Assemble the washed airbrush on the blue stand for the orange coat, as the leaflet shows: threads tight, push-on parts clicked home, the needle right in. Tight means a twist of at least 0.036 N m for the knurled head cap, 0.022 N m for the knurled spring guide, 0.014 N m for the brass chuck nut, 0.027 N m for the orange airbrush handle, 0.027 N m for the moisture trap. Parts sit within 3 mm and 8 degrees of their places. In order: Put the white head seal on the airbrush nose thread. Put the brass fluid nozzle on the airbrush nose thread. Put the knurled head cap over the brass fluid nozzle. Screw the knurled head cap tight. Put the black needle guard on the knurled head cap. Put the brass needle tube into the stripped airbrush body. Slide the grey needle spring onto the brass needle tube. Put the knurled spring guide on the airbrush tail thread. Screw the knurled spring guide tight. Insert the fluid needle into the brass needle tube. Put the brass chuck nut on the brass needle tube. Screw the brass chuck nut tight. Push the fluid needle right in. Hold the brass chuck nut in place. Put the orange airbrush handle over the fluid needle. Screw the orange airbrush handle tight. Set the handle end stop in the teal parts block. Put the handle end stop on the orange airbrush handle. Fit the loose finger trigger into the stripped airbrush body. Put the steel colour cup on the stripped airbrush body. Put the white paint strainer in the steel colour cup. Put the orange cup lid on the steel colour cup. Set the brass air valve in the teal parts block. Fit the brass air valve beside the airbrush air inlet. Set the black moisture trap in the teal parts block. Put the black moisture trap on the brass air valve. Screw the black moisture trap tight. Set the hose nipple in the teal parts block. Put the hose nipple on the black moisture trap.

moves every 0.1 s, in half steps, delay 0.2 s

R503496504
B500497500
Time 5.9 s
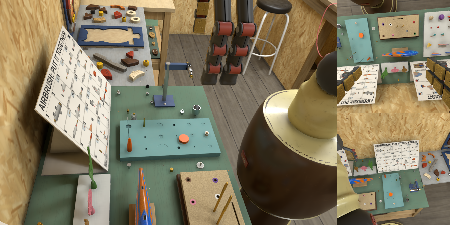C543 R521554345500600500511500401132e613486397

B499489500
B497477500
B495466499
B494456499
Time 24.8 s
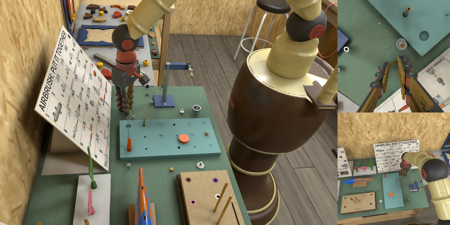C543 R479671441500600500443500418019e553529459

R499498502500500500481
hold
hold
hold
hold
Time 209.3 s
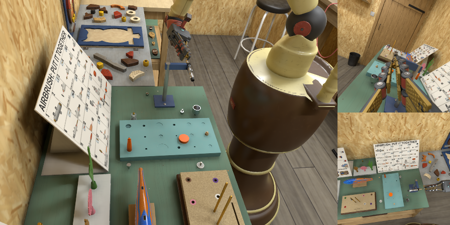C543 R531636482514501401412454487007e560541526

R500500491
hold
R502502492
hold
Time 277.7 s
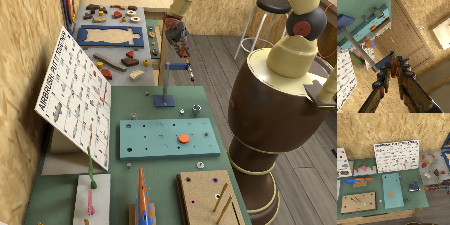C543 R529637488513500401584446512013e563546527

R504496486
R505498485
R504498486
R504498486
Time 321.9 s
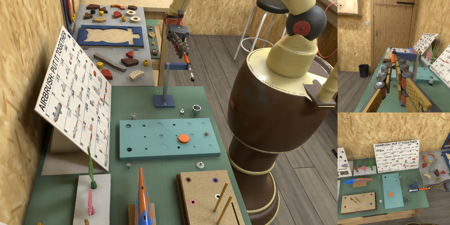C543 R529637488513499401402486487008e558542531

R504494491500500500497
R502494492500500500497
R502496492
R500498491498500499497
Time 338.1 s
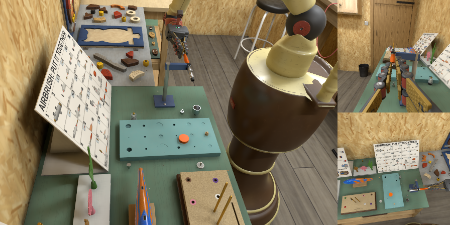C543 R529637488513500401402486487008e557542530

hold
hold
hold
R503496495
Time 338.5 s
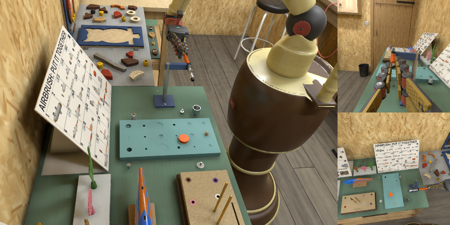C543 R529637488513500401402486487008e557542531

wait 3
R503496493
hold
R502498492
R503498493
R505498494
hold
R505496494
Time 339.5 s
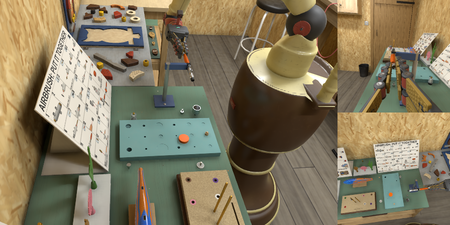C543 R529637488513500401402486487008e557542531

hold
R503494493
hold
R502494492
R500496491
hold
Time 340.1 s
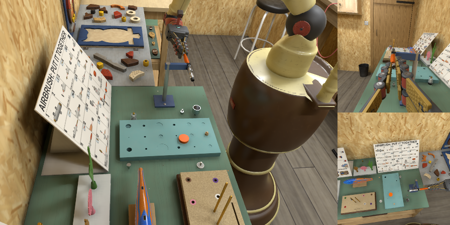C543 R529637488513500401402486487008e558542531

R499498493
R499500493
R502502492
hold
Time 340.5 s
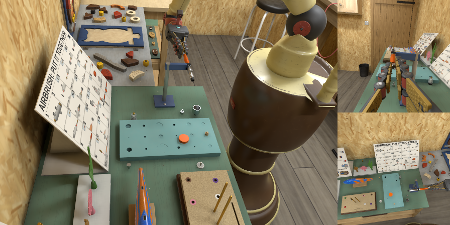C543 R529637488513500401402486487008e557542530

R503502493
R505502494
R510502493
R510498493
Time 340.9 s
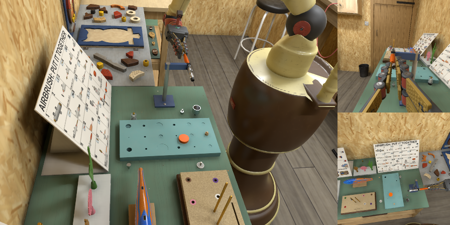C543 R528637488513500401402486487008e557543531

R510496493
R510494493
R510492493
R510490493
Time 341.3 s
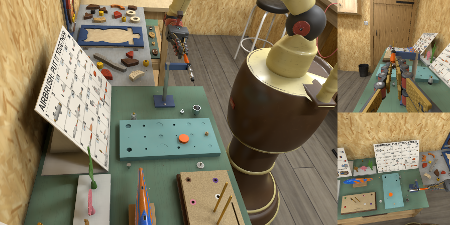C543 R529638488513500401402486487008e557543531

R506490492
R503490493
R500492491
R499494493
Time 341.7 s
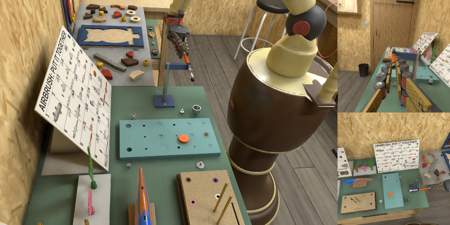C543 R530637488513500401402486487008e558541531

R497496492
R495496491
R493498492
hold
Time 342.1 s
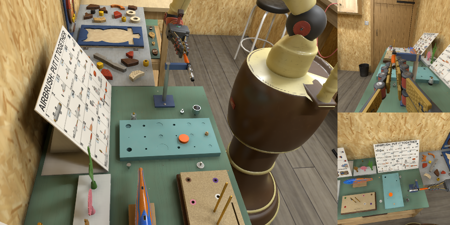C543 R529636488513500401402486487008e558541530

R497500492
R499500493
R499502493
R502502492
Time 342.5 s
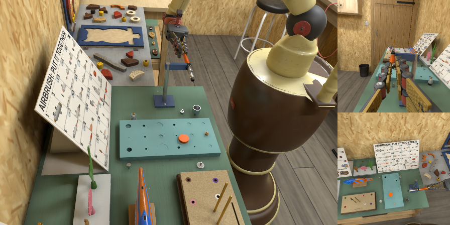C543 R528636488514500401402486487008e557542530

R503502493
R503504493
hold
R507504494
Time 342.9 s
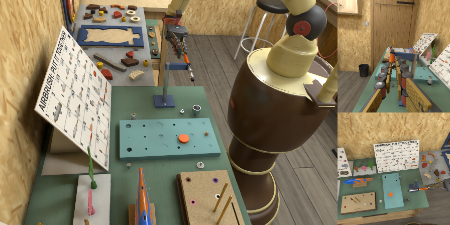C543 R528637488513500401402486487008e557543530

R508502493
R508500493
R508500493
R510498493
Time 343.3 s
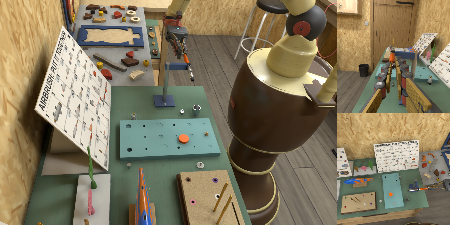C543 R528638488513500401402486487008e557543531

R511498494
hold
R511496492
R510496493
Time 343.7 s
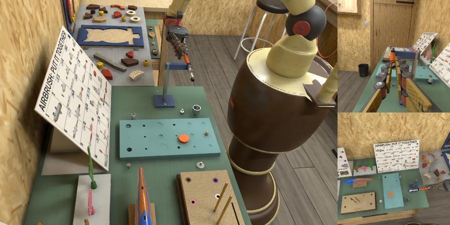C543 R529638488513500401402486487008e557543531

R510494493
R508492493
R508492493
hold
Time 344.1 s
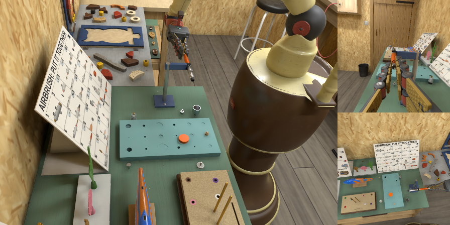C543 R529638488513500401402486488008e558542531

R506492492
R503492493
hold
R502492492
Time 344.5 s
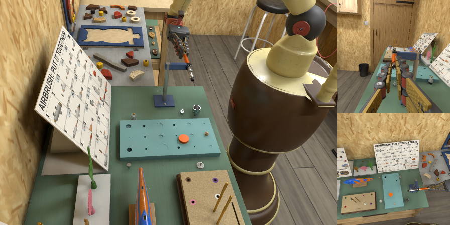C543 R530637488513500401402486487008e558542531

R502492492
R499492493
R499492493
R497494492
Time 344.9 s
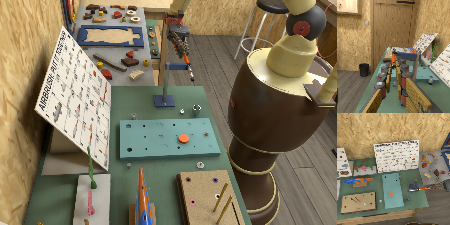C543 R530637488513501401402486487008e558541531

hold
R497496492
R497498492
R497498492
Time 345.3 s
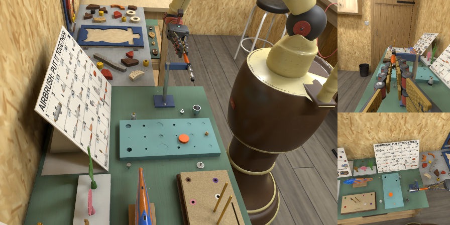C543 R529636488513500401402486487008e558541530

R497500492
hold
R499500493
R499502493
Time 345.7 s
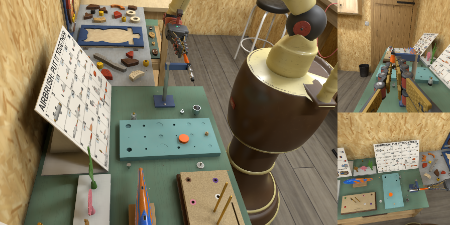C543 R528636488513500401402486487008e557542530

hold
R502502492
R503502493
hold
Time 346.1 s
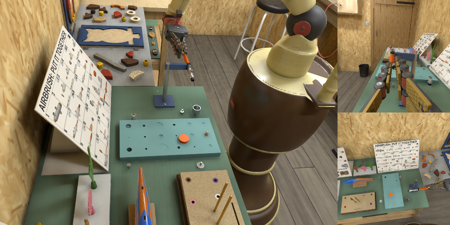C543 R528637488513500401402486487008e557543530

R503504493
R505504494
R508502493
R508500493
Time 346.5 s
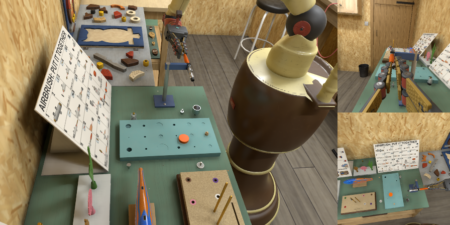C543 R528637488513500401402486487008e557543530

R508500493
R510500493
R511500494
R511498494
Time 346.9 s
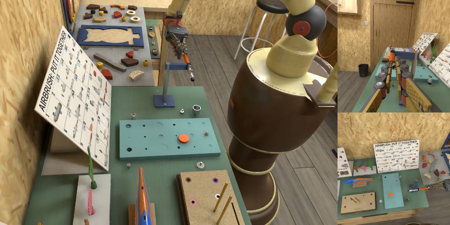C543 R528638488513500401402486487008e557543531

R510496493
R508494493
R508492493
hold
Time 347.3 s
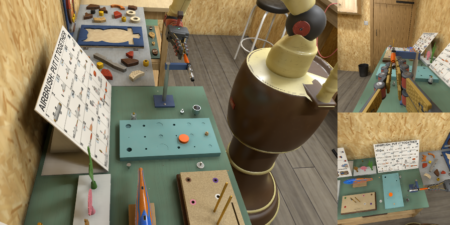C543 R529638488513500401402486488008e557543531

R506490492
R503490493
hold
R500494491
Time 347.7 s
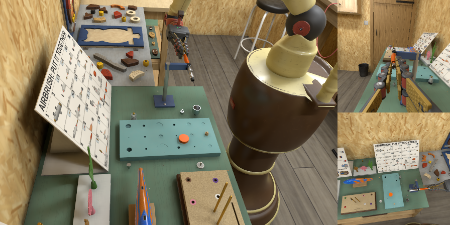C543 R529637488513500401402486487008e558542531

R497494492
R497496492
R499498493499500497500
R499500493
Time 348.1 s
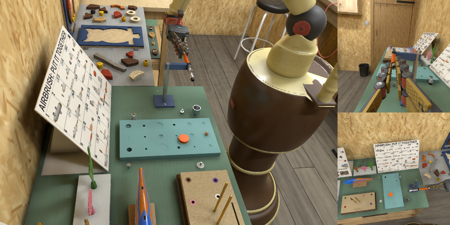C543 R529637488513500401402486487008e558542530

R499500493500502500500
R500500491499502506500
hold
R503500493500500500500
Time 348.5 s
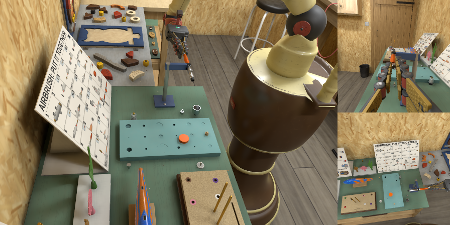C543 R529637488513500401402487487008e557542530

R503500493501500494500
R503498493501500494500
R505498494501500498500
R505500494502500505500
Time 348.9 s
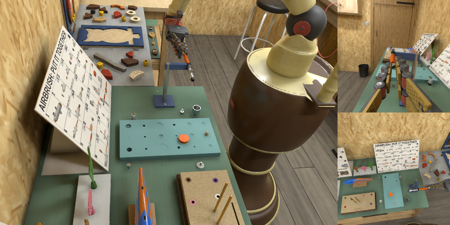C543 R528637488513499401402487487008e557543531

R505498494501500507500
R508498493
R508496493500500496500
R507496494502500492500
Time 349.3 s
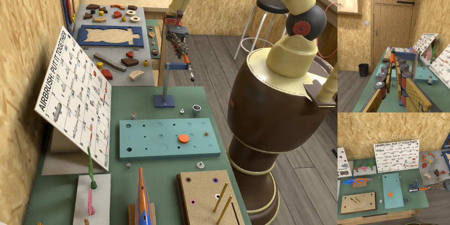C543 R529637488513500401402485487008e557542531

R508496493500500496500
R506494492498500504500
R505494494498500508500
hold
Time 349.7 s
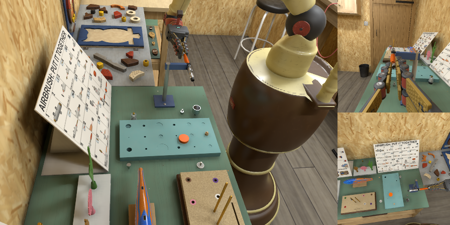C543 R529637488513500401402488487008e558542531

R503494493499498497500
R502494492500498491500
hold
R502498492499500502500
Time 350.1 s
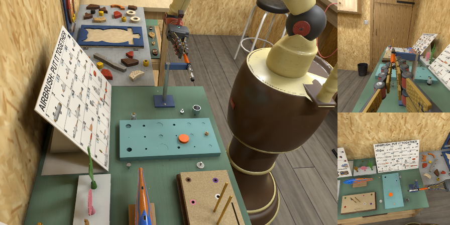C543 R529637488513500401402485487008e558542531

R499498493498500508500
hold
R502500492501502498500
R502502492501502494500
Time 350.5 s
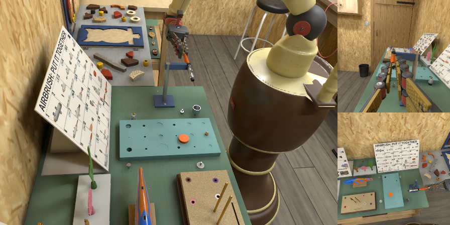C543 R529637488513500401402485487008e557542530

R502502492501500494500
R503502493500500500500
R505500494499500506500
R507498494
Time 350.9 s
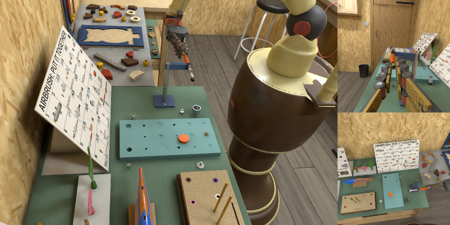C543 R529637488513499401402488487008e557543531

R508496493502500501500
R508496493503500495500
R508494493501500494500
R508492493499500497500
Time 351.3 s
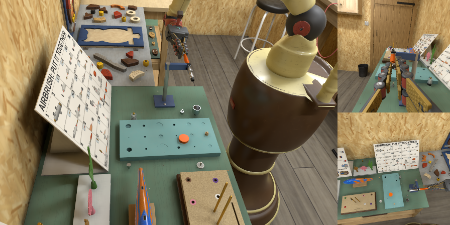C543 R529637488513500401402485487008e557543531

R507490494500500504500
R503492493499500506500
hold
R500496491500498496500
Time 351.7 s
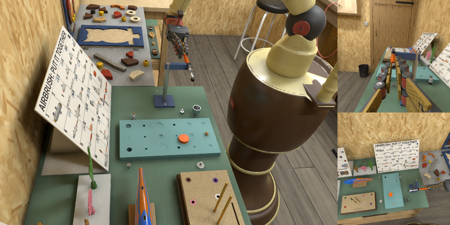C543 R529637488512500401402487488008e558542531

R497498492501498494500
R497500492500500496500
R497502492499502502500
R497502492499502506500
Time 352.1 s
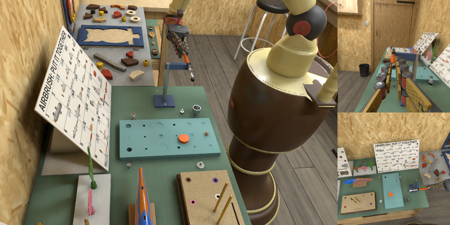C543 R529636488513500401402487487008e558542530

hold
R502502492501500498500
R503502493501500494500
R505502494
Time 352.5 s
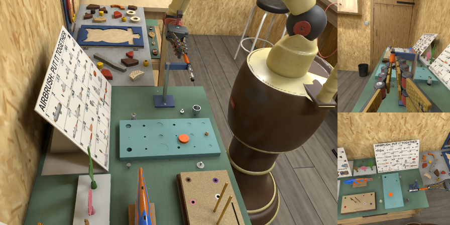C543 R528637488513500401402485487008e557543530

R507500494499500502500
R508500493501500507500
R510500493
R511498494500500500500
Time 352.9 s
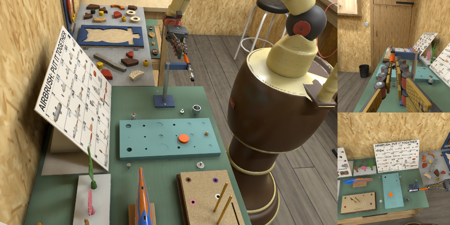C543 R528637488513499401402487487008e557543531

R512496493501500494500
R510494493501500494500
R508494493501500498500
R506492492500498504500
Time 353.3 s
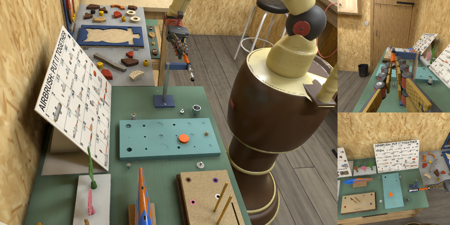C543 R529638488513500401402486488008e557543531

R506492492499498506500
R505492494
R503492493500500496500
R503492493500500491500
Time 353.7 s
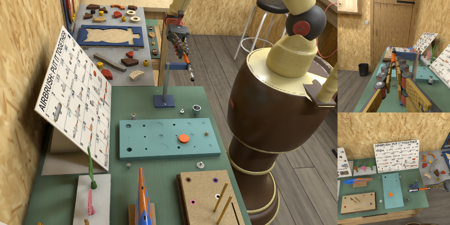C543 R529637488513500401402485487008e558542531

R502492492500500496500
R500494491498500504500
R499494493498500508500
R497496492
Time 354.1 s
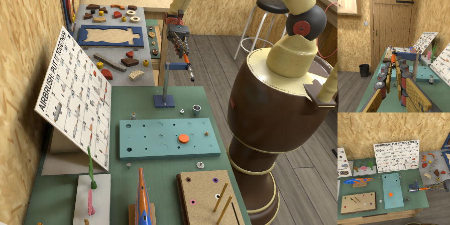C543 R529637488513500401402488487008e558541531

R497496492499500497500
R497496492499500493500
R497498492
R497500492499502502500
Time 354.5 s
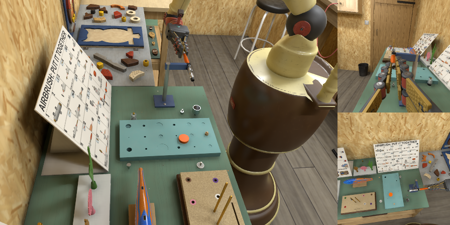C543 R529636488513500401402486487008e558542530

R497500492499502506500
R499500493
R501502494500500500500
R503502493502500496500
